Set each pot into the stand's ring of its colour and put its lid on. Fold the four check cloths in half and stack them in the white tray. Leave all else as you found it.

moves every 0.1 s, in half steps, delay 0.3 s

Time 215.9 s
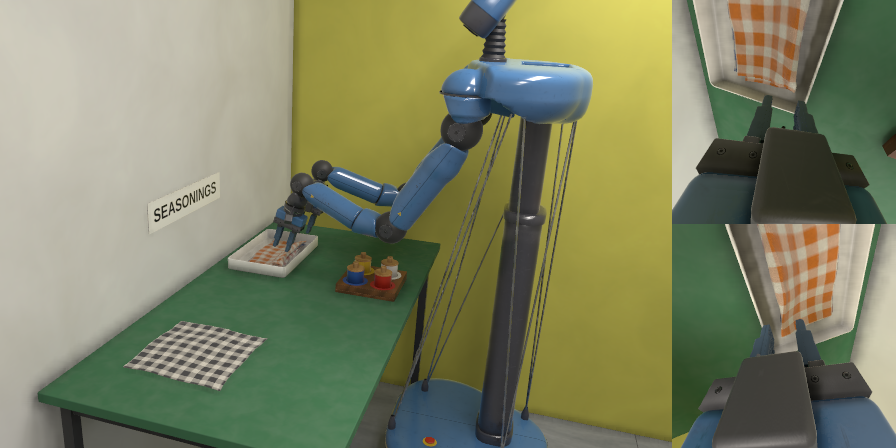C518 R479676777475597508408474530037e573639775 L464676729475596508592526471036e550642692

R493482467495500481500 L493484465493500481500
R494486473494500485500 L492486470496500485500
R495490477496500489500 L493488479496500487500
R496492485497500493500 L496492485497500491500
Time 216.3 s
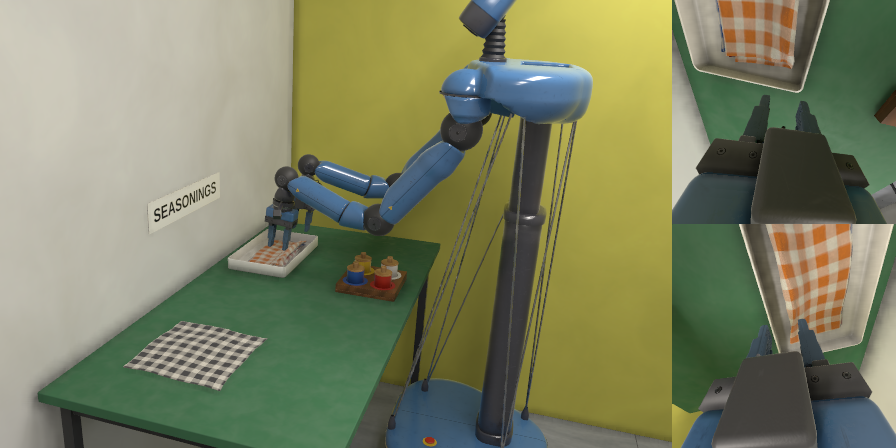C518 R478672768491600503405491531040e562631772 L462672721491600502595509469039e540636692

R499494492499500496503 L499496492499500496503
hold
L500498500
R500500500
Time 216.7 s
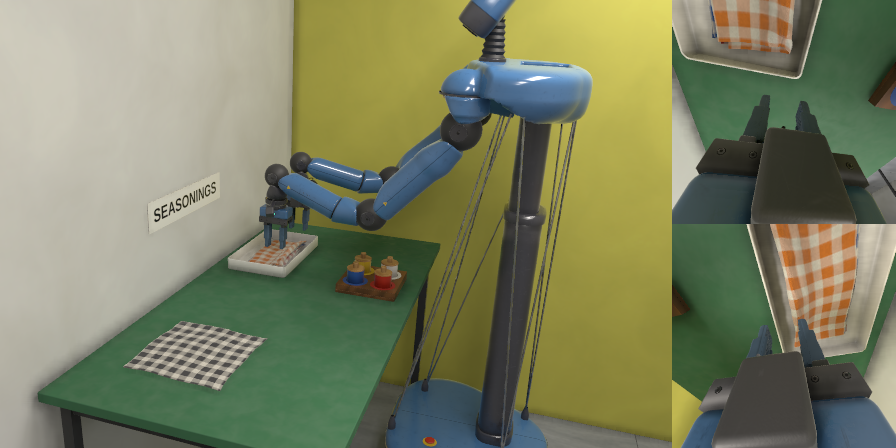C518 R476670764499600500405499532040e556625770 L461670716499600500595501469039e535632692

hold
hold
hold
hold
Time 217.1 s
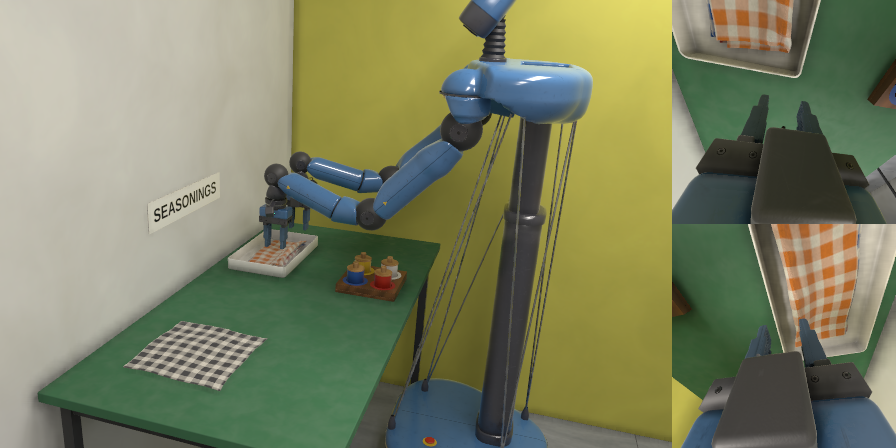C518 R477670764499600500405500532043e556624770 L461670716500600500595500469042e534632692

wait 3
B500501500
L502498502 B500505500
B500512500
B500519500
B500524500
R499498494500500498500 B500530500
L499500496 B500535500
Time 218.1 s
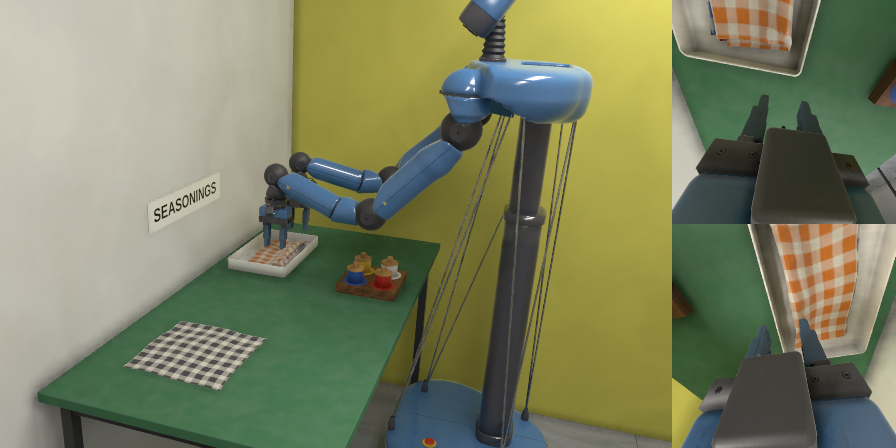C518 R476670761499600500405499532043e554625766 L460670714500600500595500469042e533632687

B500540500
R500500498 B500544500
B500548500
B499552500
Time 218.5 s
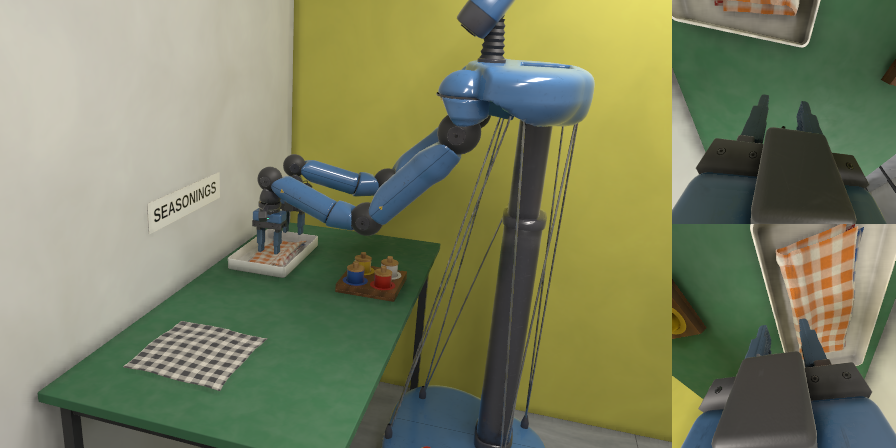C518 R472670749500600500405500532043e551624756 L457670702500600500595500469042e530632677

B499555500
B500558500
B500560500
B500562500
